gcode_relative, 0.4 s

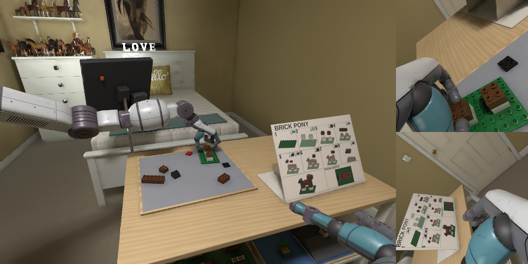R 670 -533 253, 52 82 -24, 76 -57 -31, 119, tips 21 -14 152, 30 130 154, 6 130 155. L 954 98 41, 0 0 -100, -86 51 0, 17, tips 24 -32 133, 26 -83 135, 9 -55 79. Base. Camera 303 -574 541, 60 69 -40, 75 -66 0

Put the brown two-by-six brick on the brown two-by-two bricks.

T2 G91 G1 X-8.9 Y-1.0 Z26.0 A-0.7 B-2.1 C2.6 S27.1
T2 M100 (thumb) -0.1 4.0 -0.7
T2 M100 (index) -0.7 -5.6 0.1
T2 M100 (middle) 0.0 0.7 11.3
